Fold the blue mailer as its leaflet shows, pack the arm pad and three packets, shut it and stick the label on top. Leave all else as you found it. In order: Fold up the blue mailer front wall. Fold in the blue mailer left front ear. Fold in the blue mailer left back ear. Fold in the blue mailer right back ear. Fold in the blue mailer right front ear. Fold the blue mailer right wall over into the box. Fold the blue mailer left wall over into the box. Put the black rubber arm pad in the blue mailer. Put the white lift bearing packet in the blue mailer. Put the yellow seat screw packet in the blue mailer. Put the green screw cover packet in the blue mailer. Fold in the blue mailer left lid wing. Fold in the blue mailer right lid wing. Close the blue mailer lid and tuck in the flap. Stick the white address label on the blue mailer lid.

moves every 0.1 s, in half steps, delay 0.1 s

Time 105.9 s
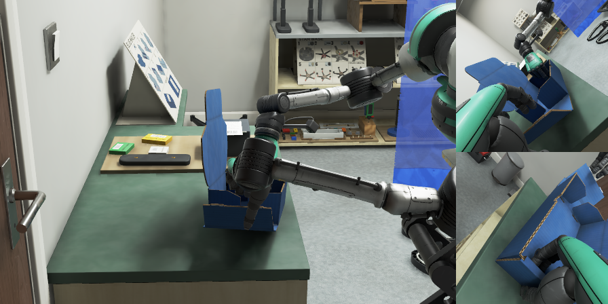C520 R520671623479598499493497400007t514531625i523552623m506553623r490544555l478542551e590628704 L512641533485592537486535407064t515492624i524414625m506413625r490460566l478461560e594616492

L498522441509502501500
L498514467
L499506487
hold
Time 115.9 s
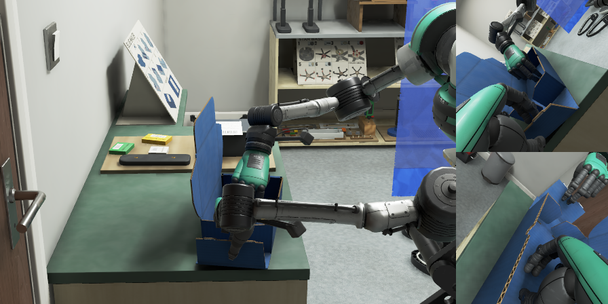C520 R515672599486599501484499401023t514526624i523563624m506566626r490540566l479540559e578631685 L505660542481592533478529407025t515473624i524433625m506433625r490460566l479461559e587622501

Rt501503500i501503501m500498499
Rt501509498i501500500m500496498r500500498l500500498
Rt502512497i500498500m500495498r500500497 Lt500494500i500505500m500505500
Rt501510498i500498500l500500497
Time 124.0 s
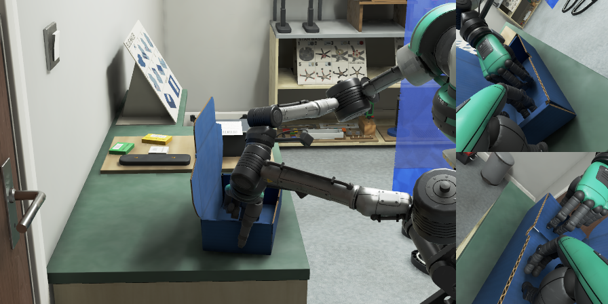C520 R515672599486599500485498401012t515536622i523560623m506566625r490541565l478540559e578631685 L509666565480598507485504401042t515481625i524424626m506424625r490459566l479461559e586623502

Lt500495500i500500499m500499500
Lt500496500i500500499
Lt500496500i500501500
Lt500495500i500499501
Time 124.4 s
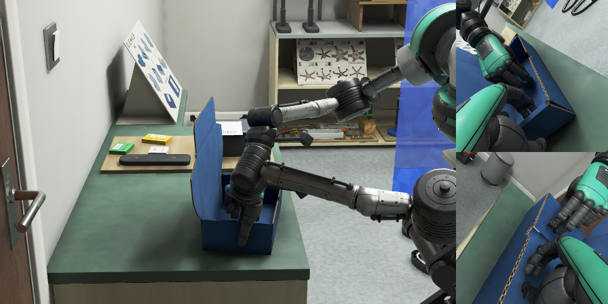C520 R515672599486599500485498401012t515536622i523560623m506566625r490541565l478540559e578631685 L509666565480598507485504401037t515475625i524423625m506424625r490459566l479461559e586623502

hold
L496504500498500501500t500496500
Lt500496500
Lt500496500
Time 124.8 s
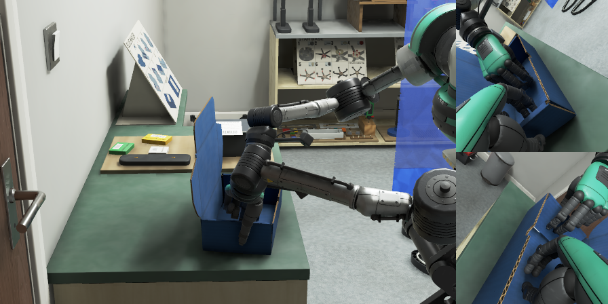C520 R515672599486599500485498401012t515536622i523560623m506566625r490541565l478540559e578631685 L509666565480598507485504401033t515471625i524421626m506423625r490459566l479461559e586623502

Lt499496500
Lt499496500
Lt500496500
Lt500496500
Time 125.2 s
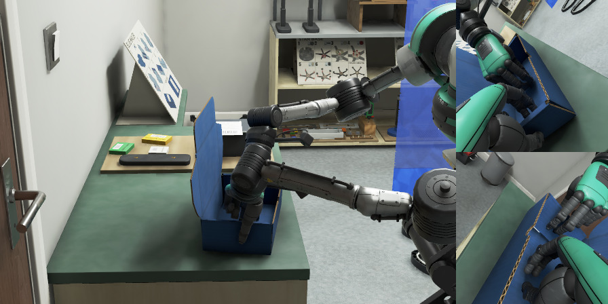C520 R515672599486599500485498401012t515536622i523560623m506566625r490541565l478540559e578631685 L509666565479598507485503401029t515466625i524421626m506423625r490459566l479461559e586623502

Lt500500499i500502500
Lt501486494i499509498m500508498r500500499l500500499
Lt503472487i498517497m500515496r500500497l500500497
L496502501502502499500t505463480i498522495m500520493
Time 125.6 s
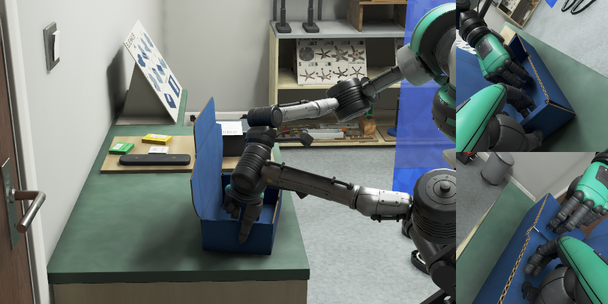C520 R515672599486599500485498401012t515536622i523560623m506566625r490541565l478540559e578631685 L509666564479598506485503401019t515461623i523427625m506428624r490459565l479461558e586623502

L498498501507502497500t505467482i499516496m500515495r500500497
L497496499514502497500t505467482i499515496m499514495r500500497l501499498
L497496499514504499500l501499498
L498496501510504498500m499515495r500500497l501499498
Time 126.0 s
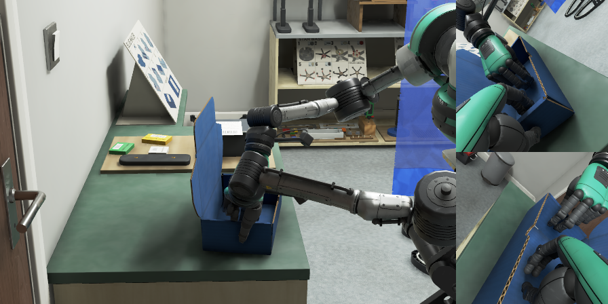C520 R515672599486599500485498401012t515535622i523560623m506565625r490541565l478540559e578631685 L509666564481597513484510402014t515458622i523429625m506430624r490460562l479460556e587623502

L499498503500500500500t505469483m500516494r500500497l500500498
L498502505492498501500
L498508507490498502500r500499497l500500498
L498514507492498501500
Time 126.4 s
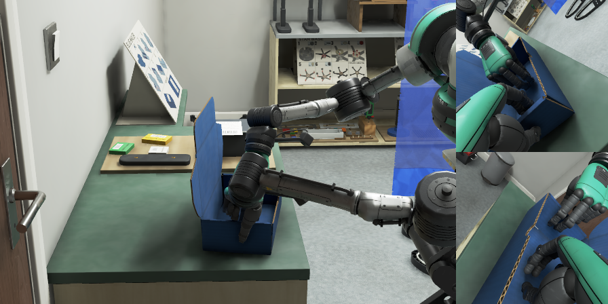C520 R515672599486599500485498401012t515535622i523560623m506565625r490541565l478540559e578631685 L509666564480597512483508402014t515458623i523429625m506430624r490460559l479460553e587624502

L500522504493498498500
L500530504493500498500m499515494r500499499l500499499
L499536503
L499542503t505468481r499499499l500499499
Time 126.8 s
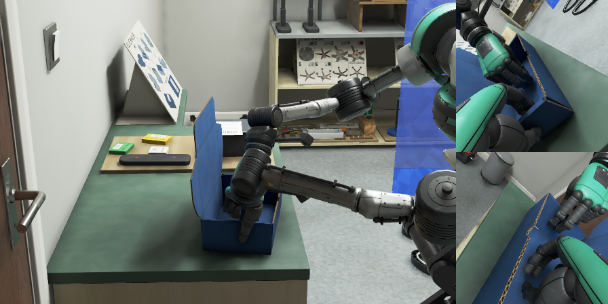C520 R515672599485599500485498401013t515535622i523560623m506566625r490541565l478540559e578631685 L509666564478597508484505401014t515459623i523429624m506430623r490458557l478459552e587623502

L497546503
L497550503
hold
R499536509
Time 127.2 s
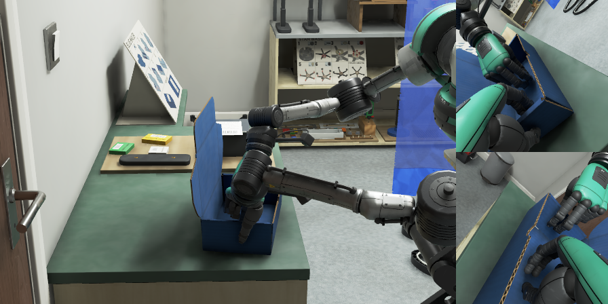C520 R515672599485599500485498401013t515535622i522561623m506566625r490541564l478540559e578631685 L509667564478597509484506401014t514459622i523430624m505430623r490458556l478458551e587624502

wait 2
L497534503484498498500
L497522503476496499500
L496514501
L497508499
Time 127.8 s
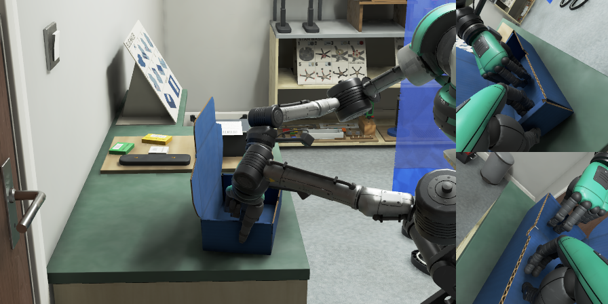C520 R515672599485599500485498401013t515535622i522561623m506566625r490541565l478540559e578631685 L509666564477597502486499401015t514460622i523430624m505430623r490458556l478458551e586623502

L497504497505502496500
L496500495517504495500
L495500493524506495500
L495498493525506497500
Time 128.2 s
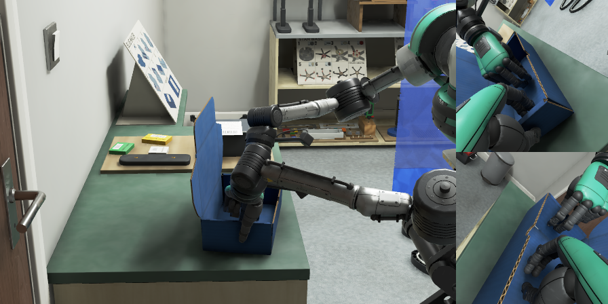C520 R515672599486599500485498401013t515535622i523561623m506565625r490541565l478540559e578631685 L509666564480598510484507402014t515459622i523429624m506430624r490458556l478458551e587624502

L496498495525504497500t505469483i499517496r500499500
L497496497522504496500e503504501
L497496497520504496500i498519494m500518493
L497496497518504497500
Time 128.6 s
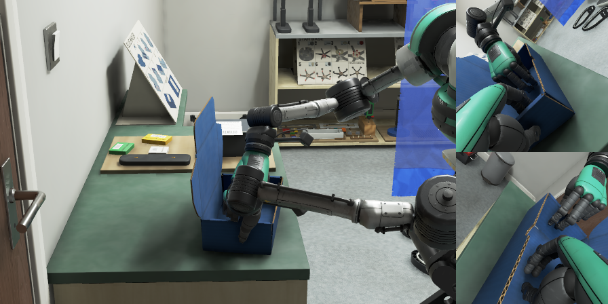C520 R515672599486599500485498401013t515535622i523561623m506565625r490541565l478540559e578631685 L509666563484595527481524405013t515457622i524429625m506429624r490457556l478458551e588626503

hold
hold
L499496503490498502500
L500496504480496504500
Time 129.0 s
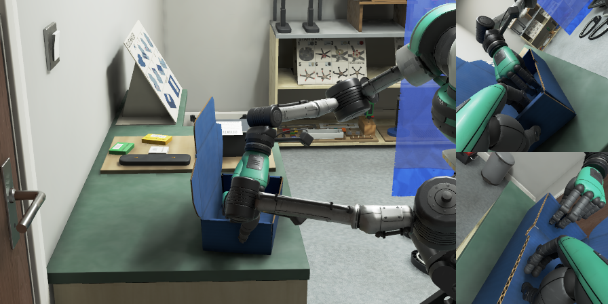C520 R515672599486599500485498401013t515535622i523561623m506565625r490541565l478540559e578631685 L509666564485593533480529407013t515457622i523429625m506430625r490457556l478458551e588626504

L500498504475496503500
L500500504475494503500t504468482i498517495m499516493
L499500503486496501500
hold
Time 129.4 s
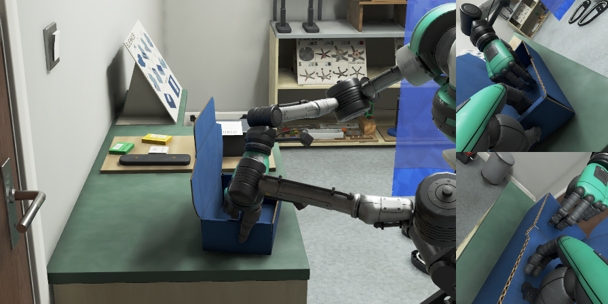C520 R515672599486599500485498401013t515535622i523561623m506565625r490541565l478540559e578631685 L509666564480597515483511402013t515459623i523431624m506431624r490457556l478458551e587624502

hold
R500542511 L497502497
R500548511 L496500495502500499500
L495500493507502497500
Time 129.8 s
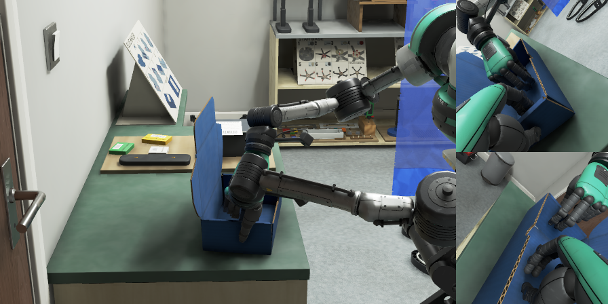C520 R515672599486599500485498401013t515535622i523561623m506565625r490541565l478540559e578631685 L509666564481597515483511402013t515459623i523430624m506431624r490457556l478458551e587624502

Rt500494502 L494498491512502497500
Rt500495502i501505502l500500499 L494496490513502499500
Rr500500499 L494494490513502499500
L494492490514502497500
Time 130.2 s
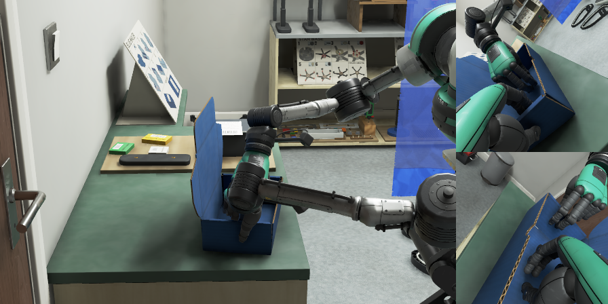C520 R515672599486599500485498401013t515535622i523561623m506565625r490541564l478540558e578631685 L509666563482596523481520404013t515457623i523429625m506430624r490457556l478458551e588625502

Ri501504502l501500499 L496490489514504497500t505470483m500517492
Rt500495502m500499500r500500499 L496488489514504499500
Rl501500499 L494488490514502499500
Rr500500499l500500499 L494486491516502498500t504471484i499519494m499519492
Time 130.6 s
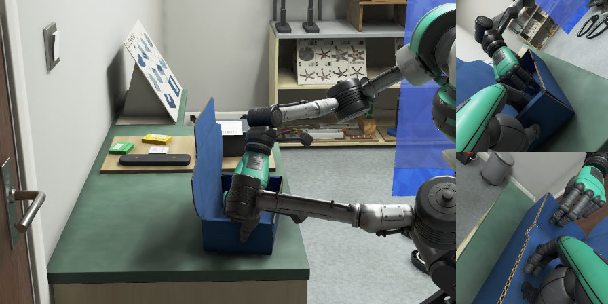C520 R515672599486599500485498401013t515535622i523561623m506565625r490541563l479540557e578631685 L509666563485593532479529407009t515455622i523430625m507431624r490457556l478458551e588626503

L494486491514502499500
L494488496510502498500t503475486m499517492
L494488496
Rm500501500
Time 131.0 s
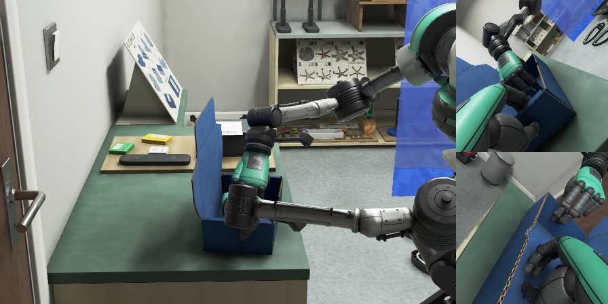C520 R515672599486599500485498401013t515535622i523561623m506565625r490541563l479540557e578631685 L509665562486591539478536409004t516452621i523434624m507433624r490457556l478458551e587627505

hold
Rt500494502
Rt500495502
Rt500496502m500499500
Rr500500499
Rl500500499 Lt502477488i498514496
R500542511 L496492500494498500500t501481490i499512496m498514493
R500536511t500495502 L497496503484496502500t501484492i499510497m498513494
R500534511m500501500 L496500506478494504500t500486493i499509497m498512494e502482484
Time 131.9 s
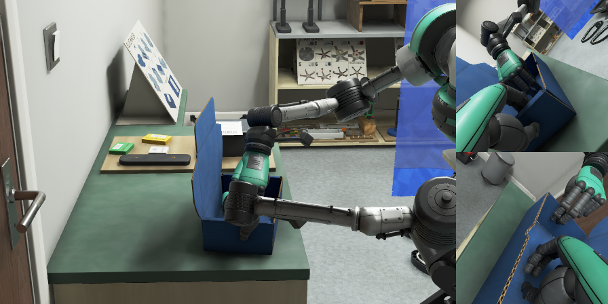C520 R515672599486599501485498401012t515535622i523561623m506564625r490540562l478540556e578631685 L509665562485593533479529407004t516453622i524434625m506433624r490457556l478458551e588626504

Rt500494502r500500501l500500501 L497504508476494505500t500488495i499508498m499511495
L497508510475494503500t500488495i499507498m500510495
Rt500493502i500505502r500500502 L496514512475494503500t500488495i499506498m500509496
Rl501500501 L495520510479496502500t500488495i500505499
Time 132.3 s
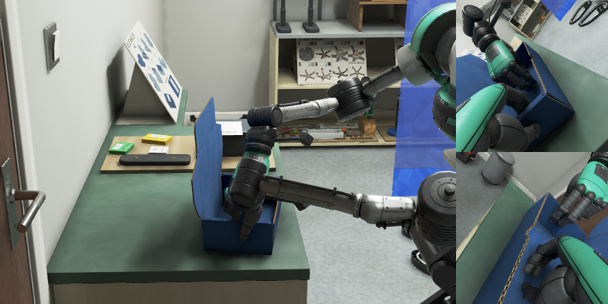C520 R515672599486599501485498401013t515535622i523561623m506565625r490540562l478540557e578631685 L509665563481597517483513402004t515454622i523435624m506435623r490457556l478458551e588623502

L497526510485496500500i500504499m499507497
L497534508491498499500
Rr500500501l500500501 L496536506i499503499
L498536505t503483492m500503500
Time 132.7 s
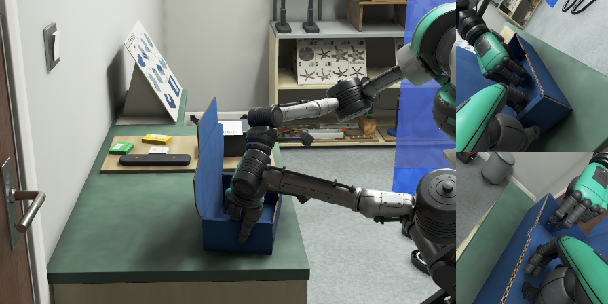C520 R515672599486599501485498401013t515535622i523561623m506565625r490540564l479540557e578631685 L509667563479597508484504401005t514456623i524436624m506436622r490457556l478458551e587622502

L498540505m500503501
L498542505t503483493
L498542505
L498544505t503484493m500503499
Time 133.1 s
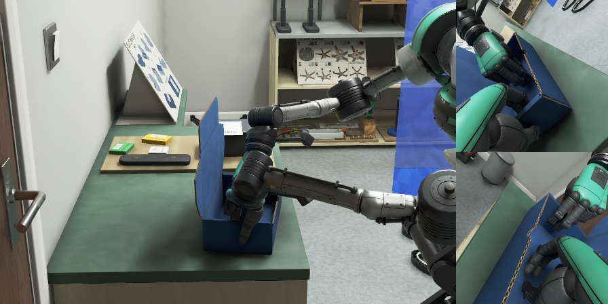C520 R515672599485599500485498401013t514536622i522561623m506565625r490540564l479539558e578631685 L509667563477597508484505401005t514456623i523436624m506436623r490457556l478458551e587623501

Rm500501500
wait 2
R497530510 L498534505
R497528510 L500526504496498491500
R497524510503498497500 L502518506497496493500
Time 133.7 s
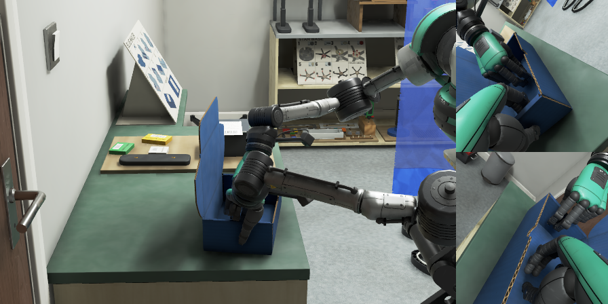C520 R515672599486599501485498401013t514536622i522561623m506566625r490540564l479539558e578631685 L509667563477597508485504401005t514456623i523436624m506436623r490457556l478458551e587623501

R497522510504496499500 L504512505498494494500
R497520510504490499500 L512510504498490494500
R499520509504486499500 L520510503498486494500
R499520509504482499500 L527510502500484496500t504484493
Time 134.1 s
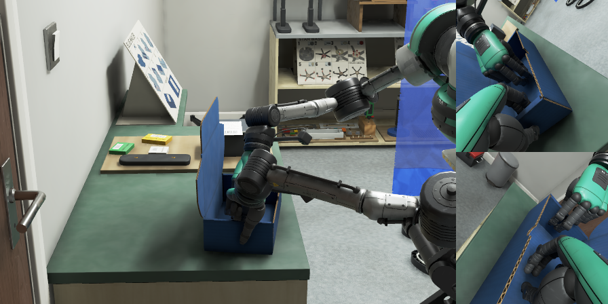C520 R515672599486599500491499400014t516535622i523561623m506566625r490540565l479539558e578631685 L511667564478597505492503400005t513456623i523436624m506435623r490457556l478458551e590623499

R496520506502480499500 L529510502501482497500t504483493i500504499m500505498
R495522504502482499500 L526510501500482496500t505483493r500500499
R495522504502486499500 L522510502500486496500m500506498
L516510502
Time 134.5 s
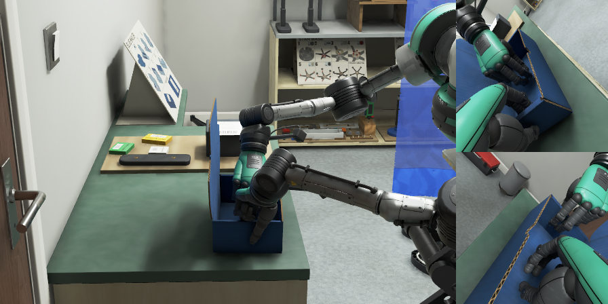C520 R515672599487599499505499400015t519534623i523562623m506566625r490540565l479539558e576630683 L516667564478597502505504400005t513456623i523436624m506435623r490456557l478458551e595622494

R496522506 L509510501499498498500
Rm500499500
Rt497496502i501503502
R496518506r500500499 L503510501t504487495i499503500m500505499
R497502508t497490502i501508502m500505501r499500500 Lt501496499i500501500m500502500r500500499
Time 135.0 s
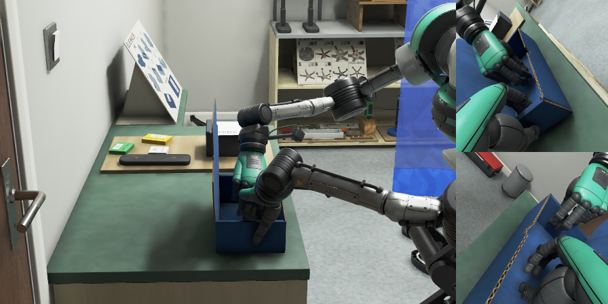C520 R515672599487599498505499400015t518534623i523562624m506565625r490540564l479539558e576630682 L517667563477597502506503400005t513456623i523436624m506435624r490456556l478458551e596622494

R497478510t496479502i501519502m500515501r500500501l500500501 L503508501t500501500i500499500m500499500r500500499
R497442510t498475500i501521501m500521500r500500502e489474515 L503506501t500501500r500500501
R499410513t499481499i500518499m500518499 L502504499t500501500i500498500m500498500r500500501
R501400530500502500500t500489499i499510499m500510499 L502502499t500502500i500497500m500497500
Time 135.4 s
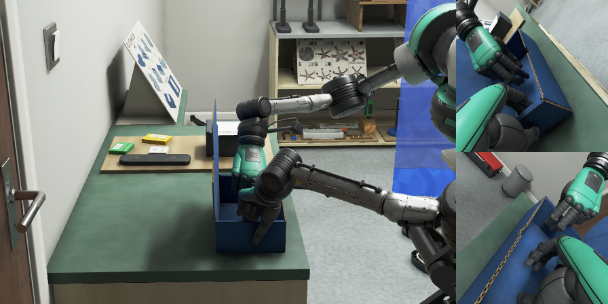C520 R514663601487599499505500400054t515512625i524581626m506582626r490540566l478539559e574625685 L517667564478598502506503400008t512458623i523435624m506434624r490457556l478458551e596622493

R503406552499506498500 L502498499t501508500i500493500m500494500r500501501l500501501
R507440583500510496500 L503490501t501520501i500487501m500488501r500502504
R509472610500514494500 L503480501t502522501i501486501m500487501r500500504l501502505
R511490622499516492500 L501462502i501491501m500492501r500502505l501501504
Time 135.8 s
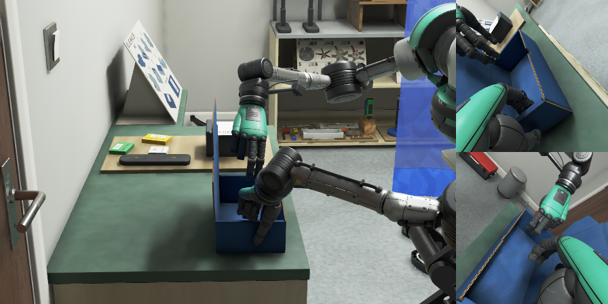C520 R515647615488599500500500400068t515505624i523588625m506588625r490540566l478539559e578620697 L517665564478598502506503400030t513470624i523425625m506425625r490458559l478459552e596622493

R511494622499518492500 L501446497i500498500m500498500r500500503l501502504e493478492
R510496623500518494500 L506430489i500502500m500502500l500501504e499470486
R505496623500518494500 L515422477501500497500i500503500m500504500r500500502l500500504e507468480
R489496620500516494500 L525430449505496496500i500503500
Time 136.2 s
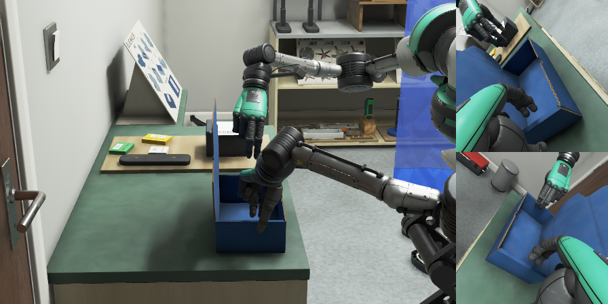C520 R517645639492600500488499401068t515505624i523588625m506588625r490540566l478539559e587618709 L517655563478598502506503400046t514482624i524420625m506420625r490458563l479461557e595618491

R471500617502516493500 L534446422506492493500t500501500
R455502610502516493500 L540464405507488491500r500501501
R445502605500514494500e483482496 L543478397506488489500
R447504594500514494500 L545484396506488489500r500501501
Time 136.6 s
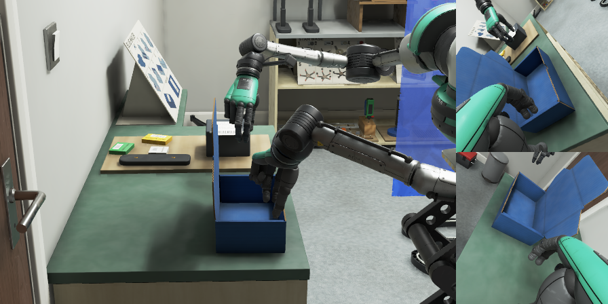C520 R511645664497600500475499403068t515505624i523588625m506588625r490540566l478539559e592614714 L525642548482598505512507401044t514482624i524423625m506424625r490459565l478461560e606609482

R455504582500512496500 L543482397506488489500
R466504563501508497500 L543482395508486488500r500500501
R476502542502506499500 L543484397508486488500
R486500520 L540486405506488489500
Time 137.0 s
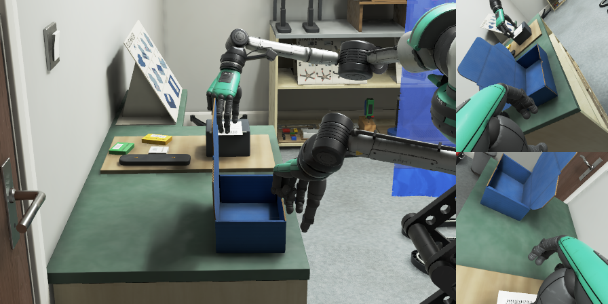C520 R500646683501600499467500406068t515505624i523588625m506588625r490540566l478539559e586611711 L536638523490599510524512404044t514483624i524423625m506424625r490460566l478461560e626592474

L534486418505492491500
L525490439504494494500
L518494459502494495500
L511498479
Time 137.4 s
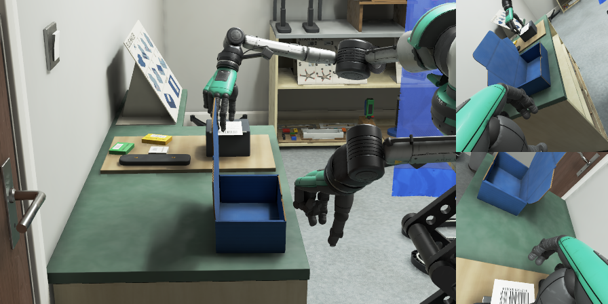C520 R499645685500600500466500406068t515505624i523588625m506588625r490540566l478539559e586610711 L543635508494599513530514406044t514483624i524423625m506424625r490460566l478461560e632583474

L503500492
hold
hold
hold
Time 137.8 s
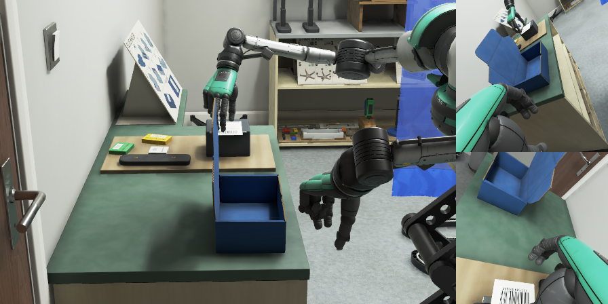C520 R499646685500600500466500406068t515505624i523588625m506588625r490540566l478539559e586610711 L544635505495599513532514406044t514483624i524423625m506424625r490460566l478461560e633581474

hold
L503498501
L504498500
hold
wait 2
